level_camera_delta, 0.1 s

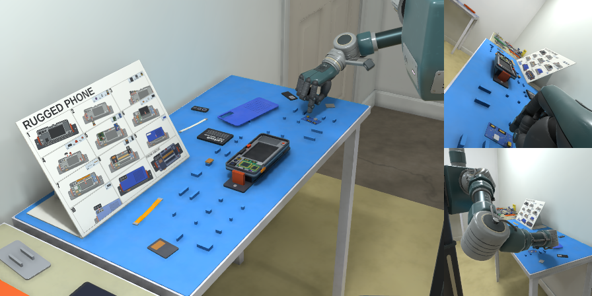R 226 765 1526, -32 90 -30, -66 -44 -61, 0, tips 21 44 80, 18 46 124, 6 44 75, -10 40 66, -22 39 60. Base. Camera 799, -2 50 86, 100 3 0

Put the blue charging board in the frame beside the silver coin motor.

R502502499511500488500t501501501i500501501m500500501r500500500l501499500
